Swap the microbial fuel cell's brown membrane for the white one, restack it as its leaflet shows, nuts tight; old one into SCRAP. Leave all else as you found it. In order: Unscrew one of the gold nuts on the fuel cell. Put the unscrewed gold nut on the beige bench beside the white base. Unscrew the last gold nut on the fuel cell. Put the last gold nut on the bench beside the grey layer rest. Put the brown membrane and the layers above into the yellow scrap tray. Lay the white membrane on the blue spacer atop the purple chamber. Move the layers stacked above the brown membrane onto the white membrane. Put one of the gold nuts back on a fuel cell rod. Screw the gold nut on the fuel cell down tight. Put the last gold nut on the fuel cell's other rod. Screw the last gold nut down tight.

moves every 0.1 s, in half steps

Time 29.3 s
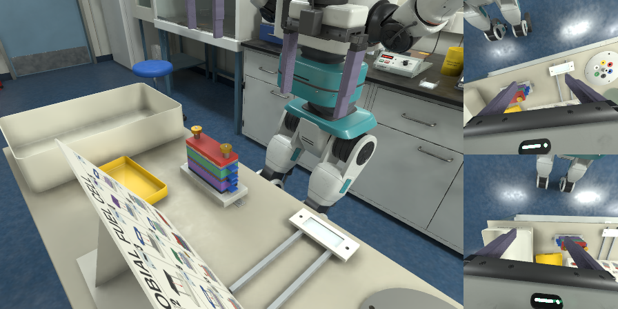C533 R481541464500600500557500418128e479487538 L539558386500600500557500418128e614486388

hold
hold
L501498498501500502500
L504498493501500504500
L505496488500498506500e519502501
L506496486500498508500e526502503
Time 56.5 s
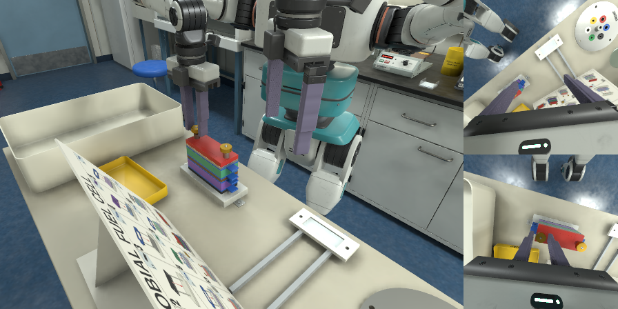C533 R478590414500600500567500426037e442515479 L524563365500600500520500402123e597510371

R502498499500608500500 L498504501500536500497
R500500500499606498500 L498504501500536500500e500500500
R498500501500606500500 L498504501500536500500
R500500500500608500500e506482500 L499504502500534500500
R502500499500608500500 L499506502500534500495
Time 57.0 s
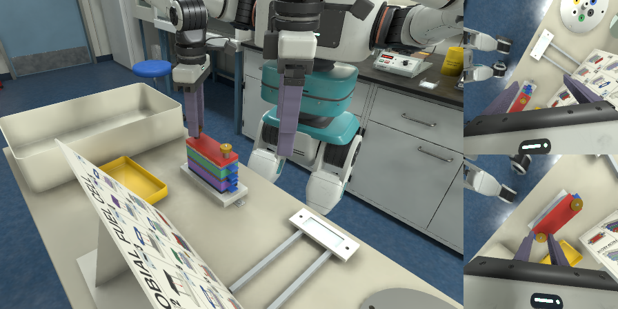C533 R478590414500600500470500405037e443512479 L524564365500600500485500401120e597511371

R500500500500608500500 L496506501500536500500
R500500500500606500500 L496506501500536500497
R500500500500606500500e507478502 L497506503500536500500
R500500500500608500500 L497508503500536500500
R500498500498608501500 L497508503500536500500
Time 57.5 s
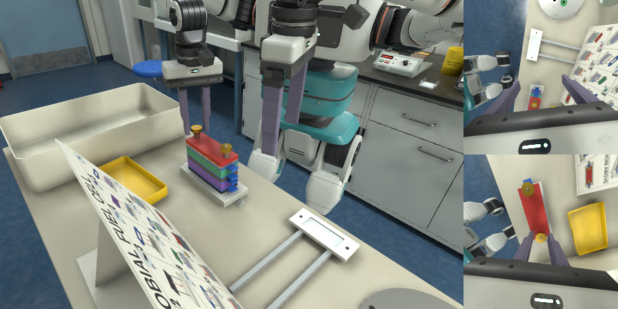C533 R478590414500600500403500477037e445507479 L523566366500600500451500413112e596513370

R500500500500608500500 L497508503500536500495e502502499
R500500500500606500500 L497506503500536500500e500502500
R500500500500606500500 L498506501500534500497
R500500500500608500500e511478501 L498508501500534500500
R500500500500608500500 L497506503500536500500
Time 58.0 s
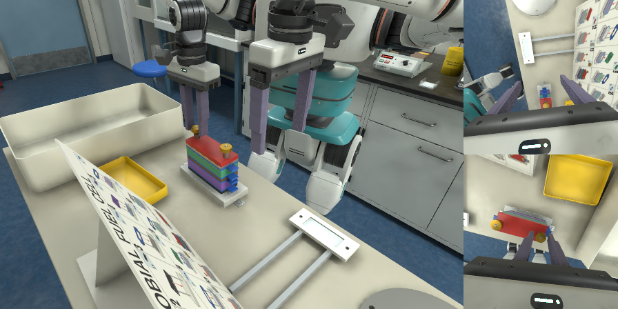C533 R478590414500600500431500572037e447502479 L522568366500600500425500434104e595515370

R502500499500606500500 L497506503500536500500
R500500500500606500500 L497508503500536500495
R500498500500608500500e518472499 L497508503501536502500
R500500500500608500500 L497506503501536502500
R500500500500606500500 L498506501500536500500e498498501
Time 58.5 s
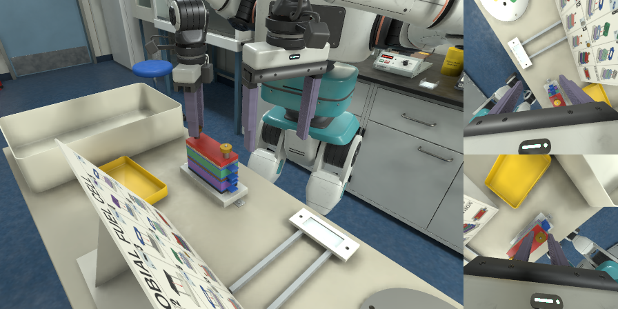C533 R478590414500600500527500596037e451496479 L521570367500600500406500465099e595517369

R500500500500598500476 L496506501500536500495
R500500500500560500500 L497506503500534500500
R500500500500512500500 L499508502500534500497
R500500500500456500500 L498506501498536501500
R500500500500412500500 L497506503500536500500
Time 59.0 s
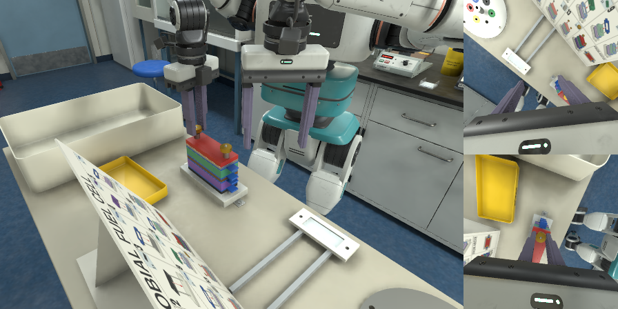C533 R478590414500600499556500583026e453494478 L520571367500600500400500499091e594518369

R500500500500394500500 L497506503500536500500
R500500500500392500500 L498508501500536500496
R500500500500392500500e487520500 L499508502500536500500
R500500500500392500500 L499506502500534500500
R500500500500392500500 L498504501500534500500
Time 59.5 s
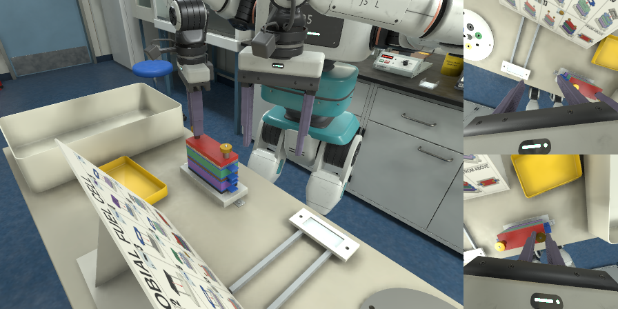C533 R478590414500600500457500590025e448500479 L520573368500600500406500534087e594520369

R500500500500394500500 L498502501500536500497e498500501
R500500500500394500500 L498502501500536500500
R500500500500392500500 L499502502500536500500
R500500500500392500500e494514500 L499504502500536500500
R500500500500392500500 L498504501500536500500
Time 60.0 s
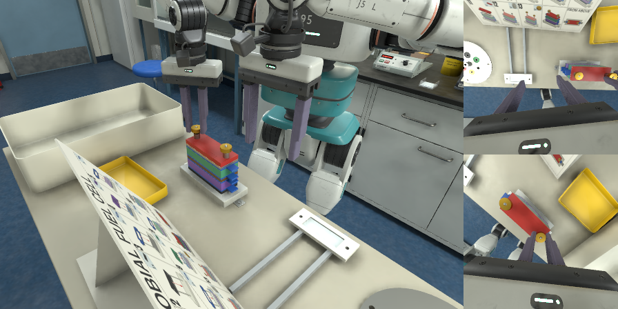C533 R478590414500600500400500510025e445506479 L519574369500600500424500564084e593521369

R500500500500392500500 L500502500500536500500
R500500500500392500500 L500502500500536500497
R500500500500392500500e496512499 L500504500500534500500e502498499
R502500499500394500500 L498504501500534500496
R502500499500394500500 L498502501500530500500
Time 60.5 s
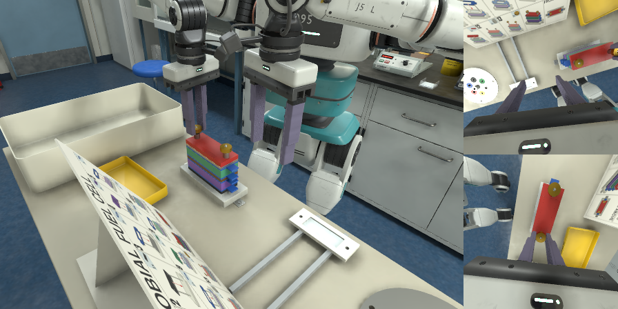C533 R478590414500600500441500419025e443511479 L519575369500600500450500587080e593521369

R502500499500392500500 L498502501500522500500
R502500499500392500500e496510501 L500502500500512500500
R502498499500392500500
R502498499500392500500
R502498499500392500500
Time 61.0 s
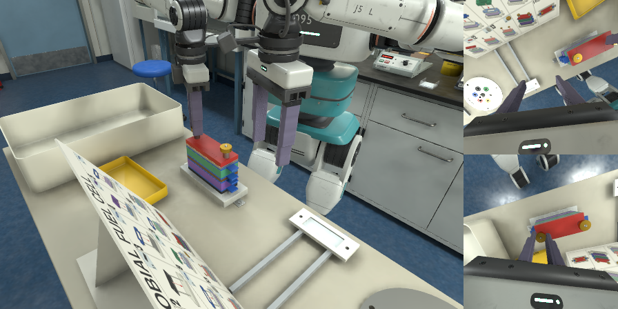C533 R478590414500600500540500408025e442515479 L519575369500600500460500592080e592522369

R502498499500392500500e496510501
R500498500500392500500
R501498502500392500500
R501498502500392500500e498508501
R501498502500394500500
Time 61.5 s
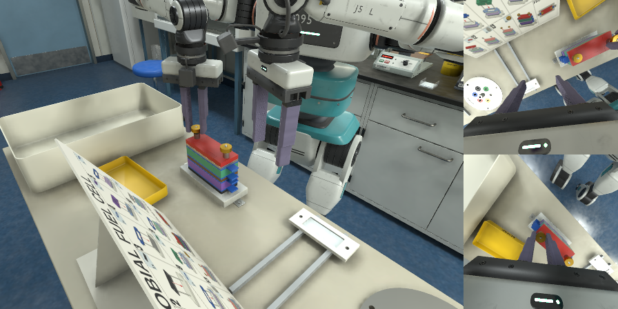C533 R478590414500600500599500488025e441518479 L519576369500600500460500592080e592522369

R501498502500400500500
R501498502500438500500
R500498500500480500500
hold
hold
R501498502500502500512
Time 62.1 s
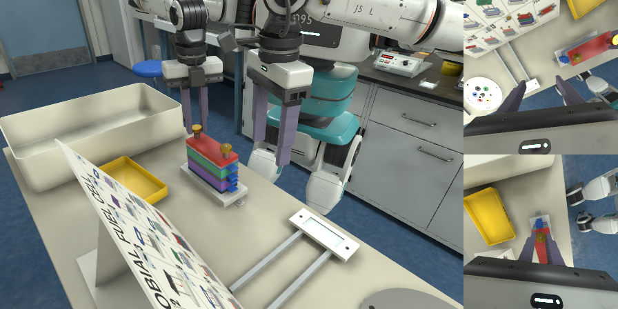C533 R478590414500600499593500536025e441520479 L519575369500600500460500592080e592522369

R501498502500510500500
R501498502502546499500e504486499
R500498500502586499500
R500500500500602500500
R500502500500604500500 L500500500
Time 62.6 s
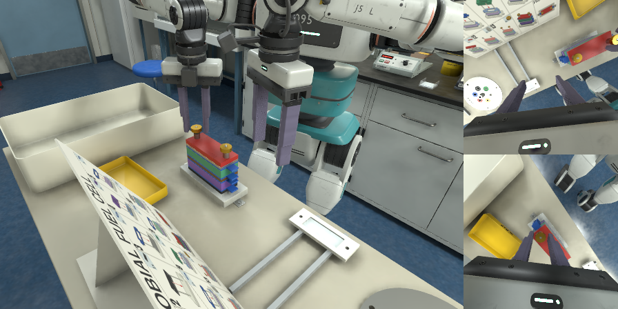C533 R478590414500600500598500481037e441518479 L519575369500600500460500592080e592522369

R500500500500604500500
R500500500500604500500e503484503
R500500500500604500500
R500500500500604500500
R500500500500604500500
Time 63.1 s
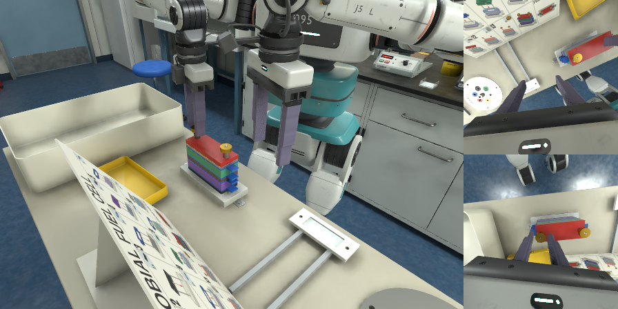C533 R478590414500600500537500407037e442515479 L519575369500600500460500592080e592522369

R500500500498604501500e503484503
R500500500498604501500
R500500500500604500500
R500500500499606498500e505482503
R500498500499604498500
